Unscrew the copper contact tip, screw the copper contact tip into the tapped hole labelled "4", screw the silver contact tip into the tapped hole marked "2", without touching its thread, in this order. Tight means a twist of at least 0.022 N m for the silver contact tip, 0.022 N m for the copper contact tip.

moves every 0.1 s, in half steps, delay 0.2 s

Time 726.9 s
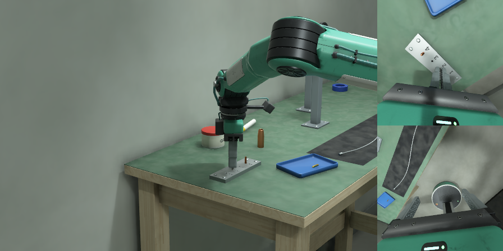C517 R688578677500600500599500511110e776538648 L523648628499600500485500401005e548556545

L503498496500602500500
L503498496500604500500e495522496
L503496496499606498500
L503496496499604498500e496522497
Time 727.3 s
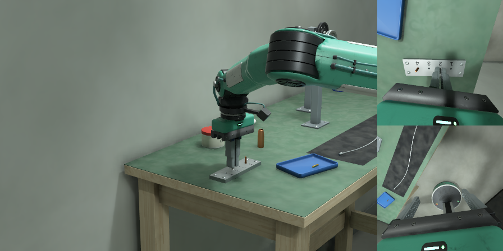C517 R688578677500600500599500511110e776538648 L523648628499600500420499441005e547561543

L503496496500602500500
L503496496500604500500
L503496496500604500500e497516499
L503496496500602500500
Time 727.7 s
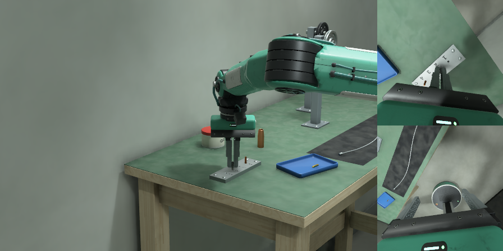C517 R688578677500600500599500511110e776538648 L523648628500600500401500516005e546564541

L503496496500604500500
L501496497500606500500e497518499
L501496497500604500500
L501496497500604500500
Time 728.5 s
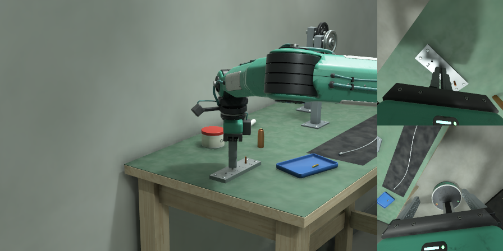C517 R688578677500600500599500511110e776538648 L523648628500600499518501598005e546569540

L501496497500598500500e499508503
L502496499500574500500
L504496498501546502500
L501496497503522501500
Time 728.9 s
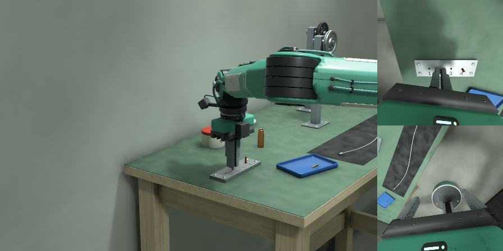C517 R688578677500600500599500511110e776538648 L523648628500600499582500558005e546570540

hold
hold
L501496497500500500510
L502496499500500500509
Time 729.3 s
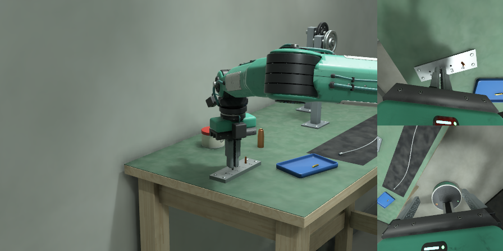C517 R688578677500600500599500511110e776538648 L523648628500600500592500539005e546569540

hold
L504498495
L504496494501494502500
L503496496501464502500
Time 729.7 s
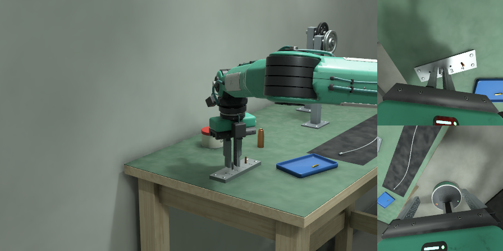C517 R688578677500600500599500511110e776538648 L523648628500600500592500538014e545570540

L503498496500430500500
L503498496500408500500
L503496496501400502500
L503496496501398502500
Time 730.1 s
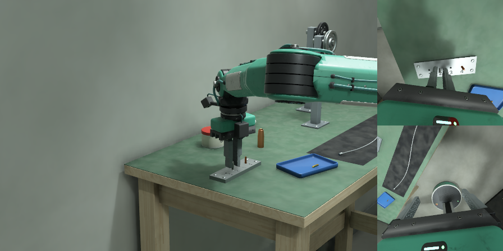C517 R688578677500600500599500511110e776538648 L523648628500600500578500562014e546569540

L503496496500398500500e499506503
L502498495500398500500
L503498496501398502500
L503498496500398500500e499502507
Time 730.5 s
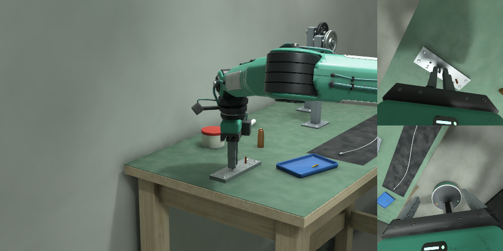C517 R688578677500600500599500511110e776538648 L523648628500600500513500599014e546568540

L503496496500396500500
L503496496501396502500
L504496495501398502500
L504498494500398500500e500498504
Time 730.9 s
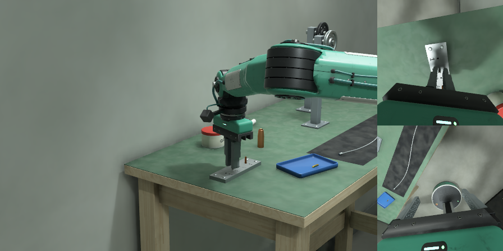C517 R688578677500600500599500511110e776538648 L523648628500600500439500579014e546567541

L503498496500398500500
L501496497500398500500e500496509
L503496496500396500500
L503496496501398502500
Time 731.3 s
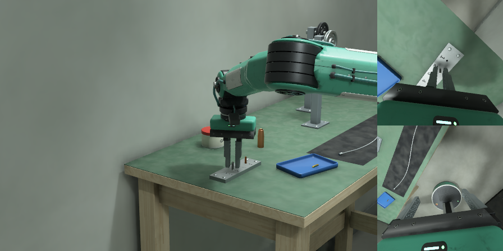C517 R688578677500600500599500511110e776538648 L523648628499600500401500513014e546565541

L503498496501398502500e502490508
L503498496500398500500
L503496496500398500500e502488513
L503496496501398502500
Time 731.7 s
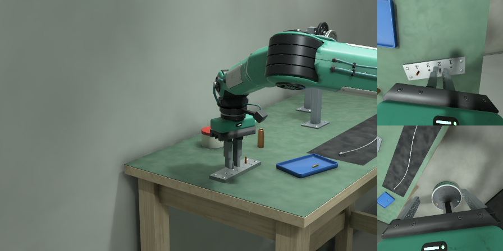C517 R688578677500600500599500511110e776538648 L523648628499600500421499439014e547561543

L503496496501396502500e505480513
L503496496500396500500
L503498496500398500500
L501498497501398502500e506478517
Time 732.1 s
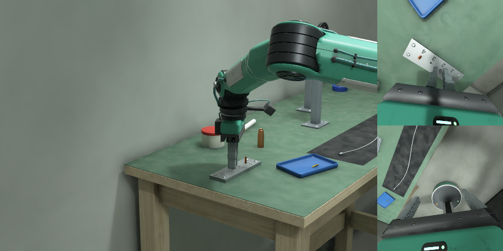C517 R688578677500600500599500511110e776538648 L523648628499600500487500401014e548557545

L501496497501398502500
L504496498501396502500
L504496498501396502500e509474522
L503496496501396502500
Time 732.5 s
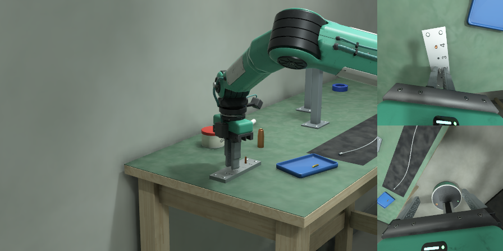C517 R688578677500600500599500511110e776538648 L523648628500600499561500421014e549552548

L501496497501402502500
L501498497500426500500e508482521
L502496499502454499500
L504498498502478499500
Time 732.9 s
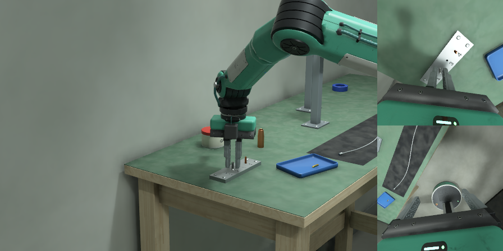C517 R688578677500600500599500511110e776538648 L523648628499600499599501486014e551546552

L503496496500494500500
hold
L502496499501500502495
hold
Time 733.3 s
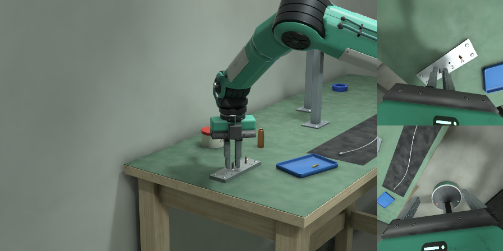C517 R688578677500600500599500511110e776538648 L523648628500600500600500508014e552544553

L503498496500500500497
L503498496500500500497
hold
hold
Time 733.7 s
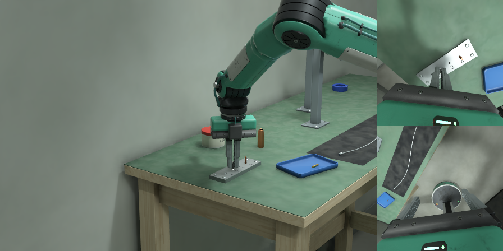C517 R688578677500600500599500511110e776538648 L523648628500600500600500508005e552544553

L501498497500500500497
hold
hold
L503498496500538500504
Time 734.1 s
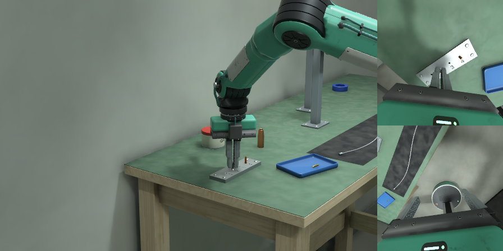C517 R688578677500600500599500511110e776538648 L523648628500600500600500508005e552544553

L503498496500574500500
L503498496500592500500e489528488
L503498496500600500500
L503498496500604500500
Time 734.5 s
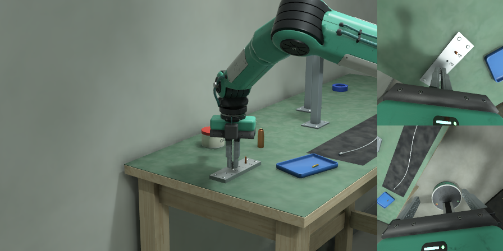C517 R688578677500600500599500511110e776538648 L523648628500600500596500472005e551547551

L501498497499602498500e489534488
L501498497499604498500
L501498497500604500500
L501498497500602500500e494526492
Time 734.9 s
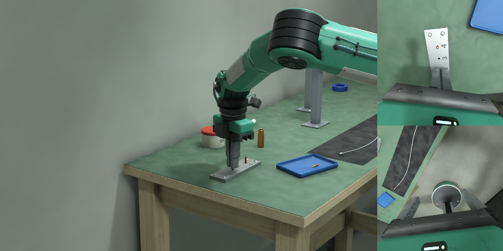C517 R688578677500600500599500511110e776538648 L523648628500600500548500412005e549553547

L501498497500604500500
L501496497500602500500
L501496497500602500500e495526494
L501496497500602500500
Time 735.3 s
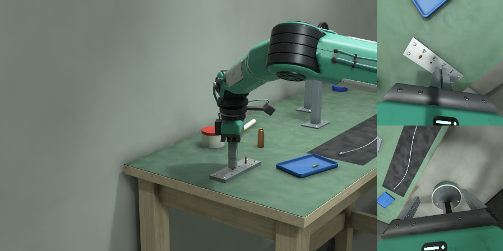C517 R688578677500600500599500511110e776538648 L523648628500600500472500404005e547558544

L503496496500602500500e496520497
L503496496500604500500
L503496496500604500500e496520497
L501496497500602500500
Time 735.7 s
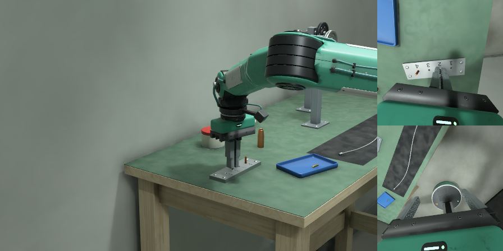C517 R688578677500600500599500511110e776538648 L523648628500600500412500452005e547562542

L501496497500602500500e496522497
L503496496500604500500
L503496496500604500500e497518499
L503496496500602500500
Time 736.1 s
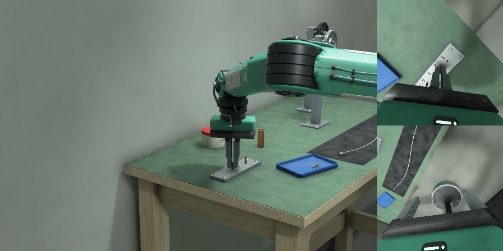C517 R688578677500600500599500511110e776538648 L523648628500600500404500528005e546565541

L503496496500602500500e497516504
L504496498500604500500
L504496498500604500500
L503496496502602499500
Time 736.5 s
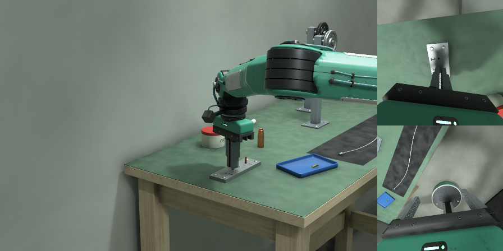C517 R688578677500600500599500511110e776538648 L523648628500600500452500588005e546567541

L503496496502602499500e498510501
L503496496500604500500
L503496496500604500500
L504496498500602500500e498516501
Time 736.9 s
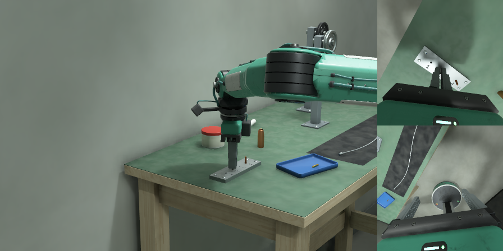C517 R688578677500600500599500511110e776538648 L523648628500600500528500596005e546569540

L504496498500598500500
L503496496502574499500
L503496496502546499500
L503496496500522500500
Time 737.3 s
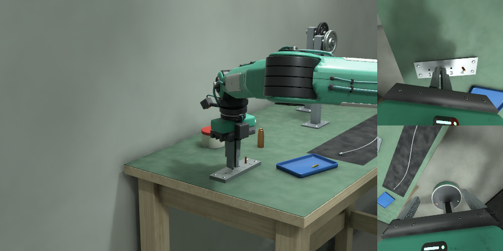C517 R688578677500600500599500511110e776538648 L523648628500600500586501552005e545570540

hold
hold
L504496498500500500510
L504496498500500500509
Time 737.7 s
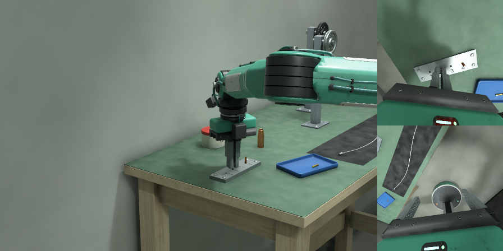C517 R688578677500600500599500511110e776538648 L523648628500600500592500539005e545570540

L503498496500494500500
L502496495501464502500
L502496495501430502500
L503496496500410500500e499508503
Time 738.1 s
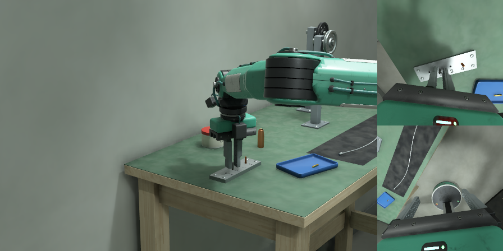C517 R688578677500600500599500511110e776538648 L523648628500600500590500544014e545571540

L503498496500402500500
L503498496500400500500
L503496496501398502500e499504503
L503496496499398503500
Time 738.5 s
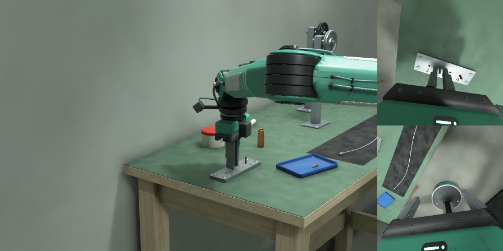C517 R688578677500600500599500511110e776538648 L523648628500600500542500591014e546569540

L503496496498398501500e500502504
L503498496500398500500
L502498495501398502500
L503496496501398502500
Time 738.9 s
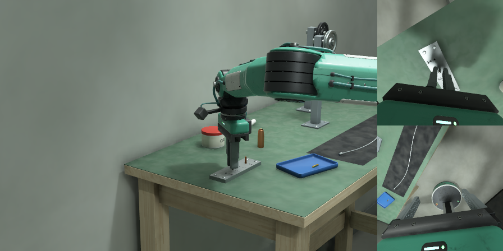C517 R688578677500600500599500511110e776538648 L523648628500600499465500594014e546568541

L503496496500398500500
L504498494500398500500e500498504
L503496496501398502500
L503496496501398502500e501492506
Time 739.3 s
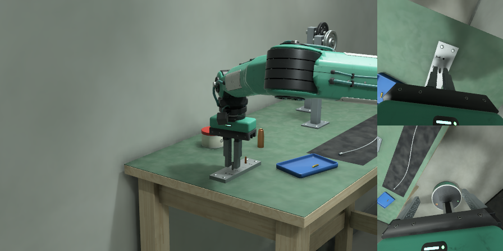C517 R688578677500600500599500511110e776538648 L523648628500600500410500543014e546567541

L503496496500398500500
L503496496500398500500e501494506
L503496496501398502500
L503496496501398502500e502488508
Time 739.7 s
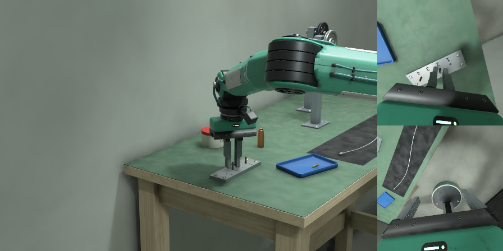C517 R688578677500600500599500511110e776538648 L523648628500600500406500467014e546564542

L503498496500398500500
L503496496500398500500e503484514
L503496496501398502500
L503496496501398502500
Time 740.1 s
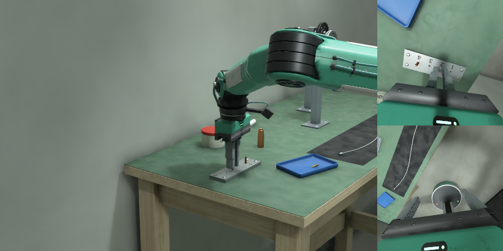C517 R688578677500600500599500511110e776538648 L523648628500600500456499410014e547561543

L503496496500396500500e505482513
L501498497500398500500
L501498497501398502500
L503498496501398502500e507476519
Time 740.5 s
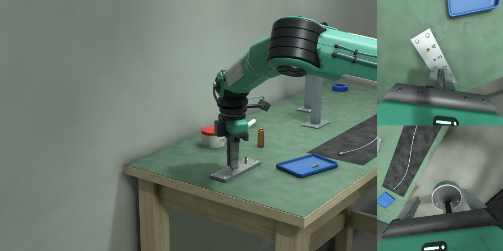C517 R688578677500600500599500511110e776538648 L523648628500600499533499406014e548556545

L504494498501396502500
L504496498501398502500
L503496496501404502500e509476522
L501496497500426500500
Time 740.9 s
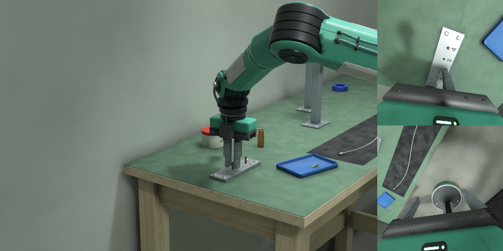C517 R688578677500600500599500511110e776538648 L523648628499600500590500456014e550550549

L502496499500454500500
L501498497500478500500
L503498496
hold
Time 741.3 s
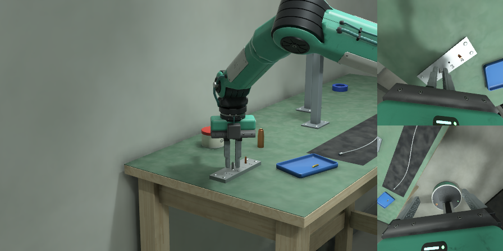C517 R688578677500600500599500511110e776538648 L523648628500600499600500503014e551546552

L504496498501502502495
hold
hold
L501496497500500500497
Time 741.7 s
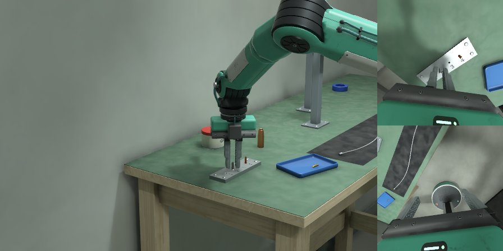C517 R688578677500600500599500511110e776538648 L523648628499600500600501503007e551545552

hold
hold
hold
hold
L501498497500536500500
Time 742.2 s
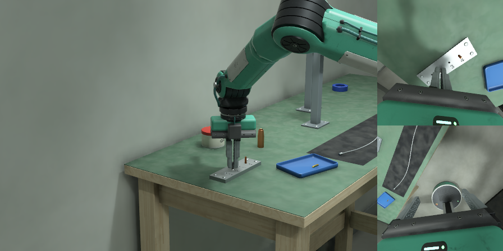C517 R688578677500600500599500511110e776538648 L523648628500600500600500503005e551545552

L501498497500574500500e490524489
L501498497502592499500
L503498496502600499500
L503498496500602500500e491530487
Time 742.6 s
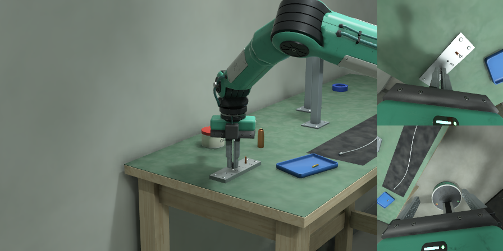C517 R688578677500600500599500511110e776538648 L523648628499600499597500476005e550548550

L504498498499602498500
L504496498499602498500
L503496496500602500500e494524492
L503496496500602500500
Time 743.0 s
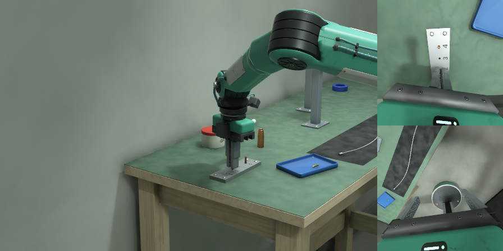C517 R688578677500600500599500511110e776538648 L523648628500600500553500415005e548554546

L503496496499602498500
L503496496499602498500e495526494
L503496496502602499500
L503496496500602500500e495524496
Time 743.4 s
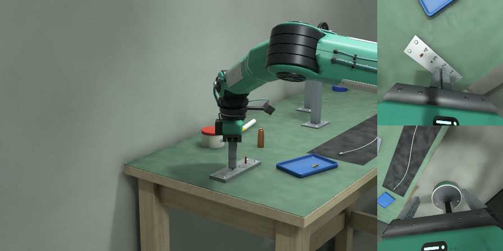C517 R688578677500600500599500511110e776538648 L523648628499600500479499402005e547559544

L503496496499602498500
L503496496499602498500e496522497
L503496496500602500500
L503496496500602500500
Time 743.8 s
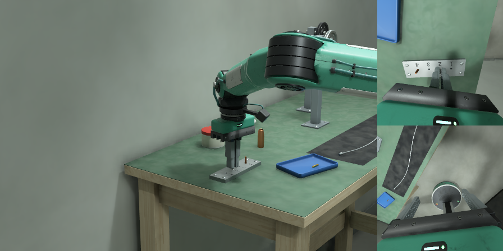C517 R688578677500600500599500511110e776538648 L523648628500600500416500446005e546563542

L503496496500602500500e497518499
L503496496500604500500
L503496496500604500500
L503496496500602500500e497516499
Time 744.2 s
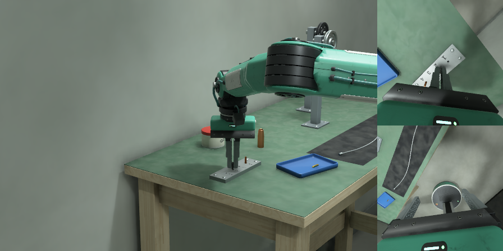C517 R688578677500600500599500511110e776538648 L523648628500600500402500520005e546566541

L503496496500602500500
L503496496500602500500
L501496497502602499500e498514501
L501496497500602500500
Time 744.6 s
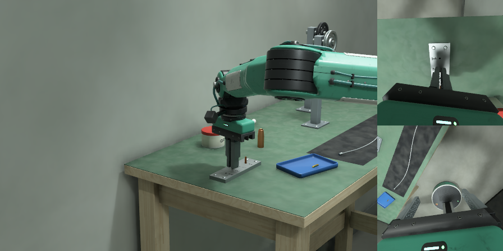C517 R688578677500600500599500511110e776538648 L523648628500600500445500583005e546568540

L501496497500602500500
L501496497500602500500
L502496499502602499500e499506503
L502496499502602499500
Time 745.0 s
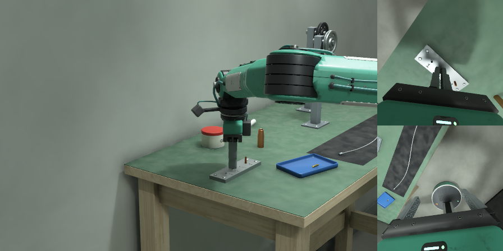C517 R688578677500600500599500511110e776538648 L523648628500600499519501598005e546570540

L501496497500598500500
L501496497500574500500
L503496496503546501500
L503496496503522501500
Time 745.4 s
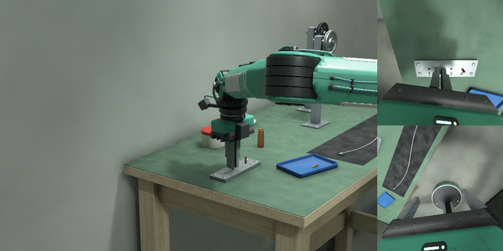C517 R688578677500600500599500511110e776538648 L523648628500600499582501557005e545570540

hold
hold
L502496499500500500510
L502496499500500500509
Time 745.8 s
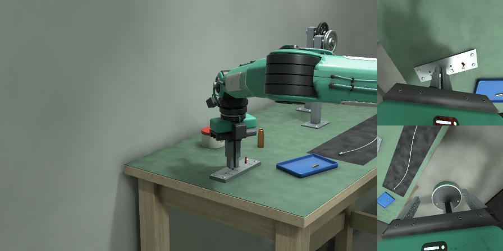C517 R688578677500600500599500511110e776538648 L523648628500600500592500538005e546569540

hold
hold
L504496495500494500500
L504496494500464500500
